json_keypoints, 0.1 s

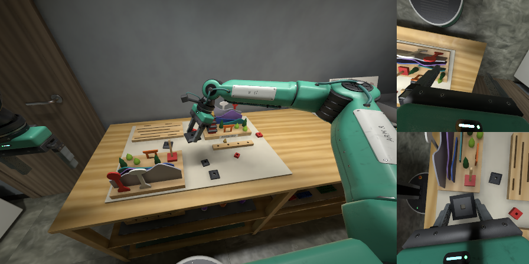R 580 -58 191, -10 42 -90, 97 24 0, 59. L 432 364 255, 0 0 -100, 0 100 0, 110. Base. Head -9 39. Camera 140 -13 567, 76 -12 -63, -16 -99 0
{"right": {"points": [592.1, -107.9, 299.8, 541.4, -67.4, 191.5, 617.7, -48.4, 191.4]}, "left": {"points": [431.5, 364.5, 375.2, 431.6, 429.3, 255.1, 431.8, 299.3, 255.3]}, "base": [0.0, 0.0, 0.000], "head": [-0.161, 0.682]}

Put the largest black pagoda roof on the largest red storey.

{"right": {"points": [592.0, -58.1, 306.0, 551.9, -11.5, 197.6, 618.2, -2.8, 197.5]}, "left": {"points": [431.3, 364.7, 375.0, 431.4, 429.5, 254.9, 431.6, 299.5, 255.1]}}
